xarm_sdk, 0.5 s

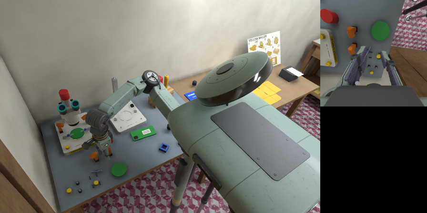R 401 376 159, 0 0 -100, -99 -12 0, 37. Base. Camera -194 498 1036, 59 -41 -69, -52 -85 6
arm.set_servo_cartesian([400.6, 376.3, 158.5, 179.9, -0.2, -83.3])
arm.set_gripper_position(264)
base.move(0.0, 0.0, 0.0)

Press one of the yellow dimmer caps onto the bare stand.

arm.set_servo_cartesian([360.2, 446.5, 105.2, 180.0, 0.0, -100.1])
base.move(-0.1, -0.2, 0.0)
